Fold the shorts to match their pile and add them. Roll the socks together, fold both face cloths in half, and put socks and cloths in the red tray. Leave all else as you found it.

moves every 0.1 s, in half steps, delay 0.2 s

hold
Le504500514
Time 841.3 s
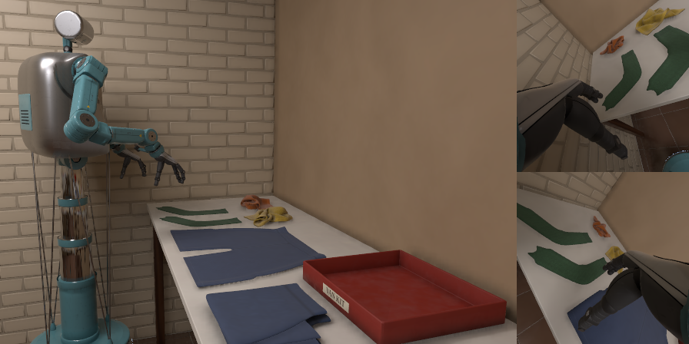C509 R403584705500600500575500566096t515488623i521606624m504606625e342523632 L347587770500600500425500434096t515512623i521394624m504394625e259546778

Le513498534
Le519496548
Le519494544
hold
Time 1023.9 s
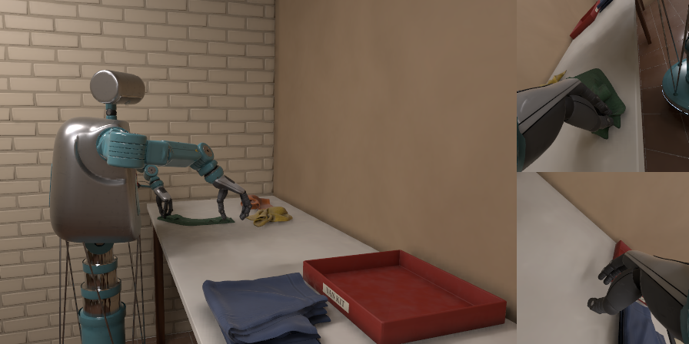C509 R478592589500600500599500517042t516519624i521575625m504575625e415534523 L387634758500600500418500557000t515463626i521448626m504449626e313541775

L498506500t503468485i497522490m501510494
L498504500t504465483i498524488m501511494
hold
hold
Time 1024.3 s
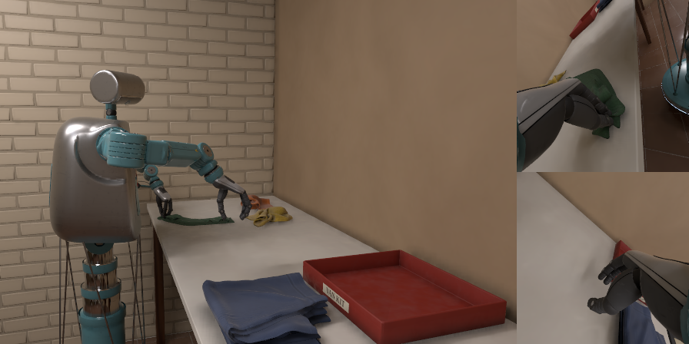C509 R478592589500600500599500517042t516519624i521575625m504575625e415534523 L386634758500600500418499557000t516462626i521449626m505451625e313541775

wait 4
L502490498505500509500
L505474495511500519500
L509466495513500522500
L509466495515500522500
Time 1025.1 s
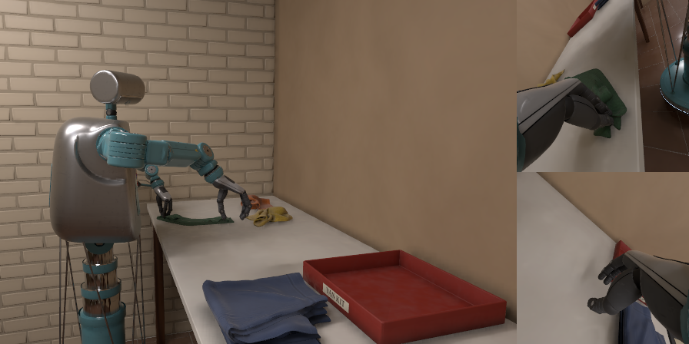C509 R478592589500600500599500517042t516519624i521575625m504575625e415534523 L387631757491599505418490557000t516462626i521449626m505451625e314541775

L511470494515500522500
L515470492518500524500
L519472489518500526500i497523489
L520474487518498526500
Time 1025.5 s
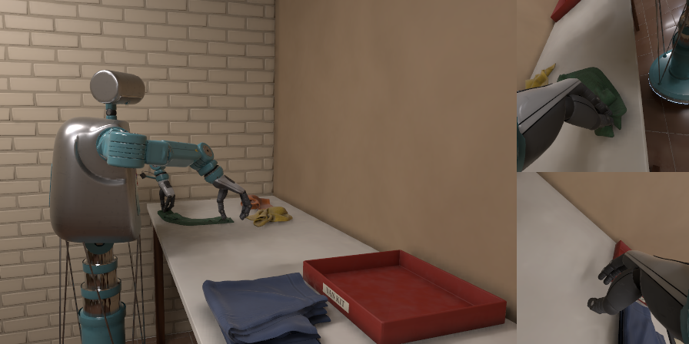C509 R478592589500600500599500517042t516519624i521575625m504575625e415534523 L389624756475595517422469554000t516462626i521449626m505451625e319541777

L522476485518500526500
L524480484518500526500
L526488482518500524500
L526496482516500524500
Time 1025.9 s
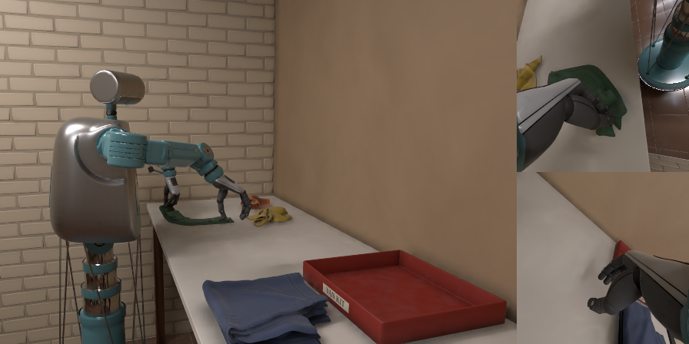C509 R478592589500600500599500517042t516519624i521575625m504575625e415534523 L392619754459587528428451549000t516462626i522449626m505452625e333542780

L527500480516500524500
L531504479516500524500e598504489
L533508477516500524500e597504484
L533510477515500522500e592506478
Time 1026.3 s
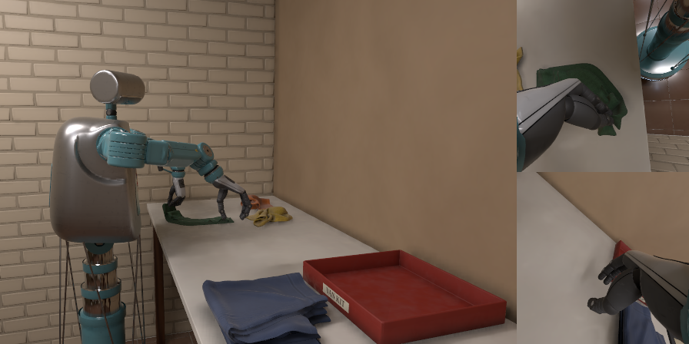C509 R478592589500600500599500517042t516519624i521575625m504575625e415534523 L398618750445575537438433542000t516462626i522449626m505452625e353544779

L531510477515500522500
L531510479515500522500
L527514480513500518500
L526516482510500515500
